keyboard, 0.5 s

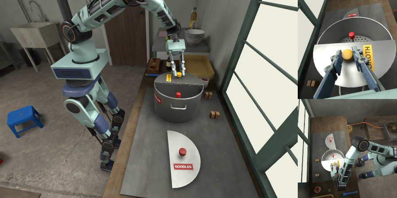R 152 370 683, 7 65 -76, -100 0 -10, 28. Base. Camera 587, -2 63 78, 100 3 0

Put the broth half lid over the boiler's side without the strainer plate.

> f4 z20
